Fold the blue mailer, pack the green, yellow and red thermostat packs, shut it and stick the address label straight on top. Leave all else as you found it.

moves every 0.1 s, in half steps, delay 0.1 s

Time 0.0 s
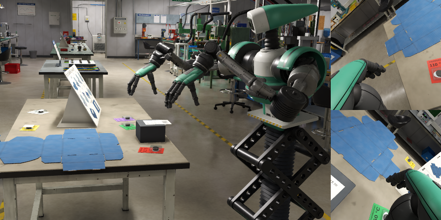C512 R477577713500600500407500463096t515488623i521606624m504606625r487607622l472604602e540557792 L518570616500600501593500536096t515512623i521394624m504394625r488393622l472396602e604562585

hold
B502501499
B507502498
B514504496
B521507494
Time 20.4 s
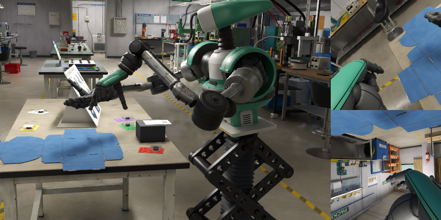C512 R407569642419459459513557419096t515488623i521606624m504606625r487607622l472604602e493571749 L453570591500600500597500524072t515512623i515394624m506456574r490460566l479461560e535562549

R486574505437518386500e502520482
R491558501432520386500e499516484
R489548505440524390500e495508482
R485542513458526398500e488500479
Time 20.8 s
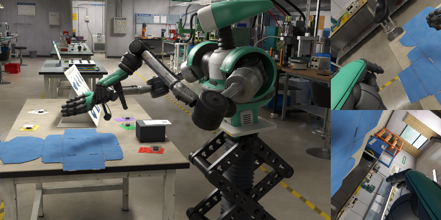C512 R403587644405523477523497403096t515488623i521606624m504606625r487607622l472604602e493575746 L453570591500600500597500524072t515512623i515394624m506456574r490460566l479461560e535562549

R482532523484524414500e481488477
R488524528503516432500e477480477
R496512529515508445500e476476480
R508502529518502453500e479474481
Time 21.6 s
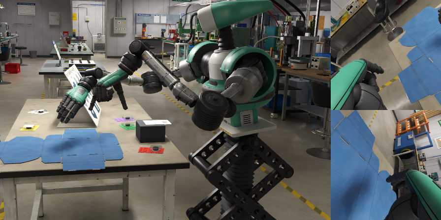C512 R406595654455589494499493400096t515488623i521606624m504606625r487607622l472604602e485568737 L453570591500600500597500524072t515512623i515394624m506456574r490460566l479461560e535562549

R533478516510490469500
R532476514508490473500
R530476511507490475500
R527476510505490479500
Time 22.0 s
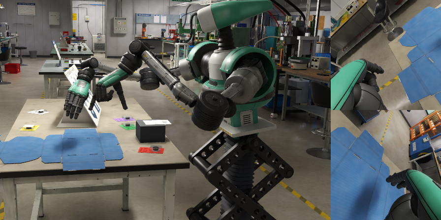C512 R413591658476597497506498400096t515488623i521606624m504606625r487607622l472604602e483563735 L453570591500600500597500524072t515512623i515394624m506456574r490460566l479461560e535562549

R524478510503490483500
R519482509502492486500
R513488505502494489500
R510490503503496493500
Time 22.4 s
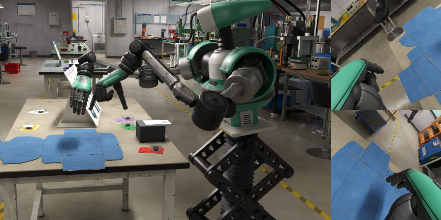C512 R418587660488599498512500401096t515488623i521606624m504606625r487607622l472604602e481561733 L453570591500600500597500524072t515512623i515394624m506456574r490460566l479461560e535562549

R506494501500498497500
hold
hold
hold
R500504500e501512494 L500504500e498510504
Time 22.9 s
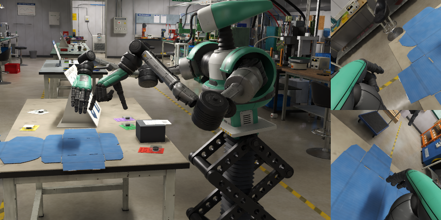C512 R419586660490599498514500401096t515488623i521606624m504606625r487607622l472604602e481560733 L453570591500600500597500524072t515512623i515394624m506456574r490460566l479461560e535562549

R500520500e498540487 L500520500e491538509
R499542498500500497500e496568483 L498540501e485566513
R497558500e493584483 L497556500500500497500e480584514
R497556500e494584487 L497554500e480584514
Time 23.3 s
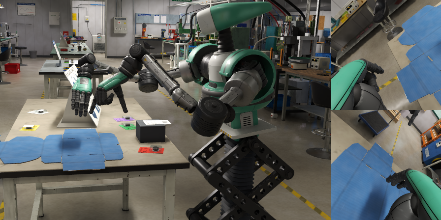C512 R419591660490600498514500401096t515488623i521606624m504606625r487607622l472604602e481568731 L453575591500600501597500524072t515512623i515394624m506456574r490460566l479461560e534569550

R500548500e493578490 L500548500e482580513
R503534500e491570491 L504536502e479572512
R503516500501500502500e487560492 L504520502498500501500e472562512
R503500500e493534493 L503502500e479536512
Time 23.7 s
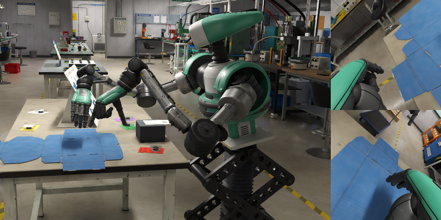C512 R419601660491600498514500401096t515488623i521606624m504606625r487607622l472604602e479584728 L453586591501600501597499524072t515512623i515394624m506456574r490460566l479461560e530586553

Le491512509
L503492500
L504502502500500500500
hold
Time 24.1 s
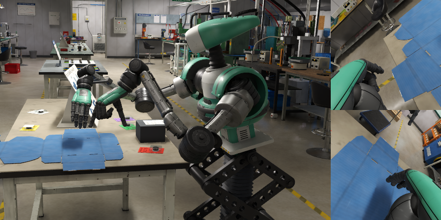C512 R419601660490599499514500401096t515488623i521606624m504606625r487607622l472604602e478588727 L453585591500600500597499524072t515512623i515394624m506456574r490460566l479461560e527591555

L497504502
L494510516
L489520547502500499500
L483536588e468510537
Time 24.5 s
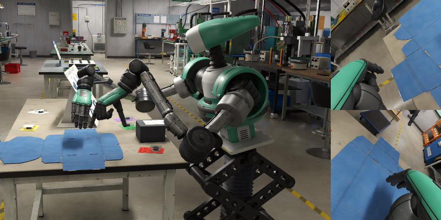C512 R419602660490600499514500401096t515488623i521606624m504606625r487607622l472604602e478588727 L453586593500600500597499524072t515512623i515394624m506456574r490460566l479461560e527591556

R500500500498500501500 L481550626e457510554
L488558653e451510569
L498556665498500504500e452508578
R501500502 L509550660497502510500e456506577
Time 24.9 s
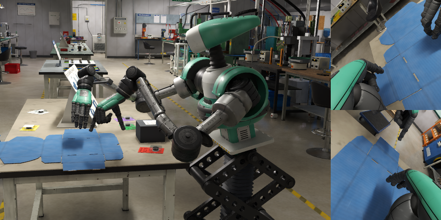C512 R419601660490599498514500401096t515488623i521606624m504606625r487607622l472604602e478589727 L449596617501600501597498524072t515512623i515394624m506456574r490460566l479461560e518593566

L517538639496502512500e467502567
L520530605498504511500e476500553
L513516564e489500532
L506508525e495502513
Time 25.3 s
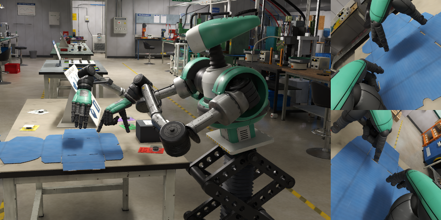C512 R419601660490599498514500401096t515488623i521606624m504606625r487607622l472604602e478589727 L452604646494600498597506523072t515512623i515394624m506456574r490460566l479461560e511594581

hold
hold
hold
R497500495500498500500t500502501i500498501m500498500r500498500l500499501 L503506500t500498501i500502501e501496494
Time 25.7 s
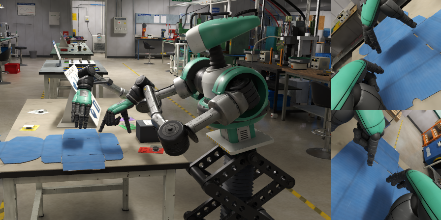C512 R419602660490599498514500401096t515488623i521606624m504606625r487607622l472604602e478589727 L452606649494600499597507522072t515512623i515394624m506456574r490460566l479461560e510594583

R493502490t500507501i500493501m500492500r500492500l500495503 L503514500t500493501i500507501e500494490
R489504488501496502500t500511501i500489501m500488500r500488500l500492504 L500518500t500488501i500512501e502492489
R489506488t500512500i500487500m500488500r500488500l501492504 L499518498t500486501i500512500e502494489
R488504486500496503500t500512500i500489500m500488500r500488500l501492504 L500518500500500503500e503500490
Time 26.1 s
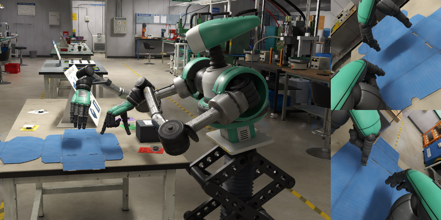C512 R418602658489599498515500401089t515495624i521598626m504599625r488599622l472600605e477588725 L453608649494600499597506522062t515507624i515403626m506456574r490460566l479461560e510593581

R487506485500496503500t500512500i500489500m500488500r500488500l500492503 L502522499i500508490
R485508486500496503500t500514500i500488500m500488500r500488500l500491502 L502524499t500499497i500512482
R486510483500496503500t500513500i500488500m500488500r500488500l500489501 L500526500t500496493i501510484
R486512483500496500500t500511500i500488500m500488500r500488500l500487500 L501524502t500490485i500503492
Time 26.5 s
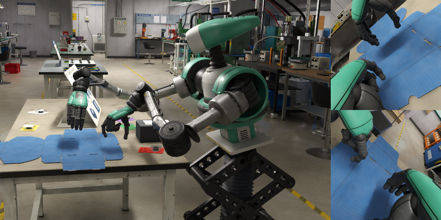C512 R415603655488599498518500402058t515510624i521583626m504584625r488584622l472589609e476587722 L453612649493600498597508522043t515496624i516418616m506456574r490460566l479461560e511594580

R486514483500496500500t500509500i500495500m500493500r500495500l500489500 L500520500t500490484i500501498
R487516485500496503500t500502500i500495500m500495500r500495500l500496500 L500514500t500492494i500503499
R488520486500496503500t500502500i500497500m500497500r500497500l500496500 L500512500t500493505i502510497m500500498r500500497l500500498
R490522490m500499500 L501510502t500501500i500499500m500500501r500500499l501500500
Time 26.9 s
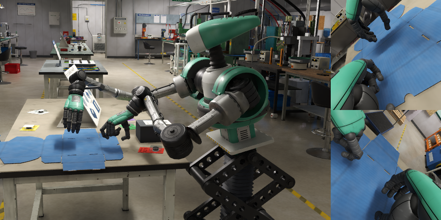C512 R412607652487599497521500402036t515522624i521573626m504573625r488574622l472575609e475585718 L453617649493600498597508522030t516484609i516423608m506456574r490460566l479461560e512596579

R493524493t501512498i500493499m500497499 L502510499t500499497i500501500m500501500
R496520498t500501500i500499500m500499500 L502510499t500502494i499495501m500500501r500500501l500500501
R500516500t500507498i500496499m500497499 L500508500t500501496
R503512500t499496501i500503500m500500501 L500508500
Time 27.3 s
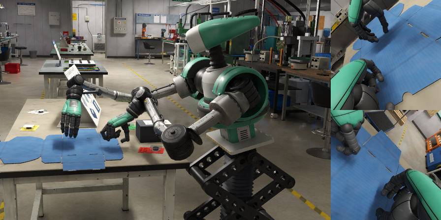C512 R410611650487599497522500402026t516528624i521567625m504570625r488571622l472573609e475586716 L453619649493600498597508522026t516483609i516425607m506457574r490460565l479461559e513597579

R503510500m500501500 L500506500
R500510500
R500510500500498500500
R500508500
